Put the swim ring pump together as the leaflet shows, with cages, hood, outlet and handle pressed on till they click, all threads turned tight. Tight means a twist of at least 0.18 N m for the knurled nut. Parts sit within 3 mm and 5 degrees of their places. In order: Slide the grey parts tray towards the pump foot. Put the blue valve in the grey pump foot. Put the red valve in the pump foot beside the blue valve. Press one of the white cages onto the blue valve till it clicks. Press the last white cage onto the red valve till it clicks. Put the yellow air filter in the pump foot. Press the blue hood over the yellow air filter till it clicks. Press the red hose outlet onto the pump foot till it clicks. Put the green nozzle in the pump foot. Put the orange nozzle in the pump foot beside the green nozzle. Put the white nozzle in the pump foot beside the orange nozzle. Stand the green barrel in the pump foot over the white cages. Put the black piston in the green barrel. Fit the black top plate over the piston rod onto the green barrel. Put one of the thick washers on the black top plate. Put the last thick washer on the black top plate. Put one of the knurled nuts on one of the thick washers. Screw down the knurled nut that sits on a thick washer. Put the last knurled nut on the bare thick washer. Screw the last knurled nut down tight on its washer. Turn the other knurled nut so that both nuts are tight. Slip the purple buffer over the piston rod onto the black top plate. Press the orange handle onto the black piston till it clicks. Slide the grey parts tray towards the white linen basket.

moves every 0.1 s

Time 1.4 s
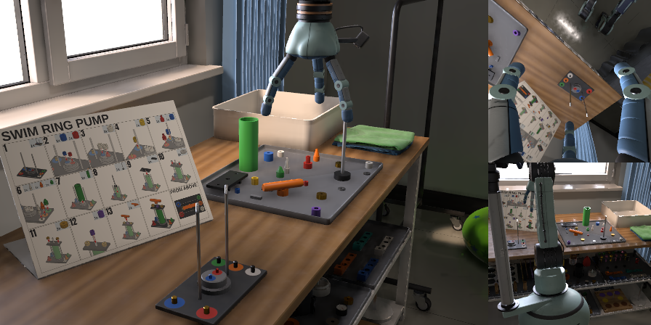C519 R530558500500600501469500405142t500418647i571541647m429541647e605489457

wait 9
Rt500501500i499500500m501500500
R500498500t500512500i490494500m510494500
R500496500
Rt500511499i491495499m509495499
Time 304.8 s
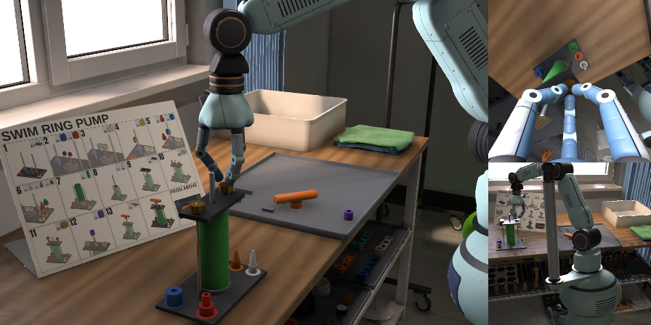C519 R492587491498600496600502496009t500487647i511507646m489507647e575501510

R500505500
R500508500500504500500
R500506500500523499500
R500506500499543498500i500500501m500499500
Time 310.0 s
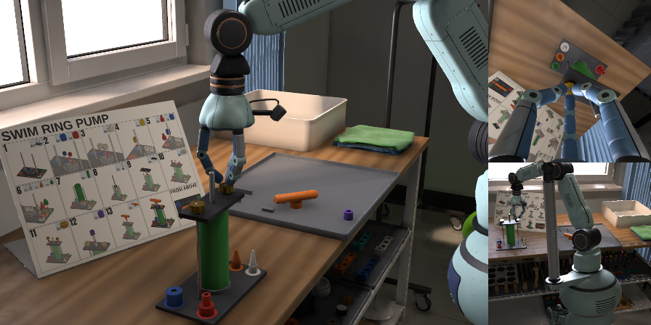C519 R492588491497600497461496408010t500487647i511506646m489507647e575501510

R500500500501446502500
R500500500501445502500
R500500500501445502500
R500500500501445502500
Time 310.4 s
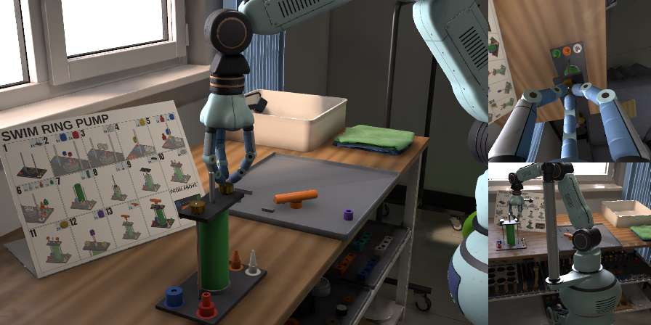C519 R492588491497600496541498409010t500487647i511506646m489507647e575501510

R500500500501445502500
R500500500501445502500
R500500500501446502500
R500500500501449502500
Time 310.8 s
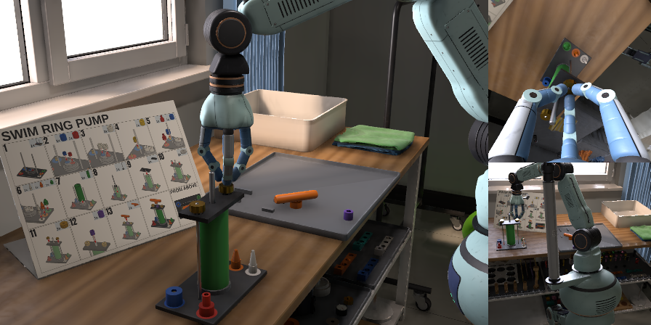C519 R492588491498600496595501468010t500487647i511506646m489507647e575501510

R500500500501468501500
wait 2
R500500500500500500500
hold
R500501500
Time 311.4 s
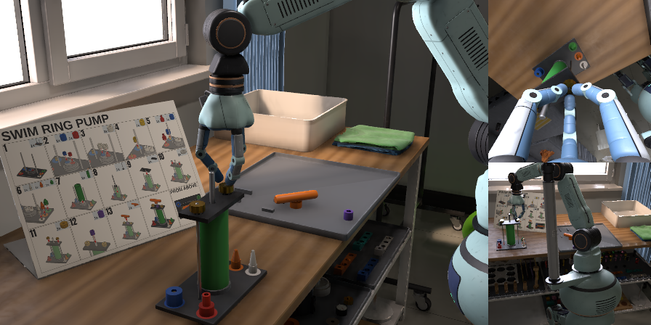C519 R492588491498600497600502497010t500487647i511506646m489507647e575501510

R500505500
R500508500499504500500
R500506500499523499500
R500506500499543498500
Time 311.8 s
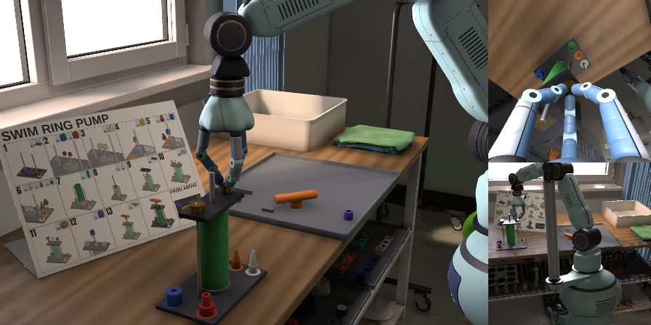C519 R492589491498600496599502489009t500487647i511506646m489507647e575501510

R499505500500553498500i500501501m499499500
R499505500500556498500i500502502
R500505500499556498500m498498501
R500505500499555498500i500503502m498497501
